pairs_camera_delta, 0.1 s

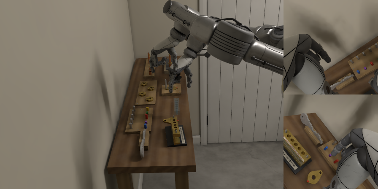R 177 -31 1370, 10 88 46, -93 24 -26, 53, tips 11 4 134, 16 98 136, 7 47 80, -10 44 72. L 91 -106 1242, 10 88 46, 99 -5 -12, 50, tips 11 -4 134, 16 -94 135, 6 -47 80, -11 -44 72. Base. Camera 810, -10 -88 -46

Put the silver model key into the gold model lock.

R: position x=+1 y=+7 z=+3 grip=-12 thumb thumb_x=+2 thumb_y=+10 thumb_z=+0 index index_x=+0 index_y=-9 index_z=+0 middle middle_x=+0 middle_y=+0 middle_z=-1 ring ring_x=+0 ring_y=+0 ring_z=+0 | L: position x=-20 y=+46 z=-11 rotation rx=+0.1 ry=+0.0 rz=+0.1 grip=-13 thumb thumb_x=+2 thumb_y=-10 thumb_z=+0 index index_x=+0 index_y=+11 index_z=+0 middle middle_x=+0 middle_y=+0 middle_z=+0 ring ring_x=+0 ring_y=+0 ring_z=+0 | base forward=+0 left=+0 turn_left=+0.0
